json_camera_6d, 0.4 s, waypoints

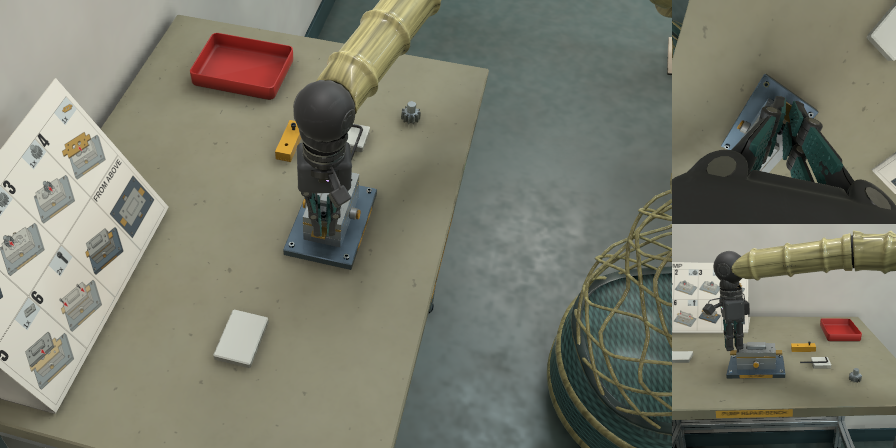R -20 -10 1372, -1 65 76, -100 3 -4, 9. Camera 1132, 0 -65 -76
{"arm": {"position": [-0.020, -0.010, 1.372], "rotation": [0.049, 0.761, -0.647, -0.999, 0.029, -0.041], "gripper": 0.009}}

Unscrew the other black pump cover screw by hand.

{"arm": {"position": [-0.015, -0.011, 1.372], "rotation": [0.257, 0.735, -0.628, -0.966, 0.193, -0.170], "gripper": 0.020}}
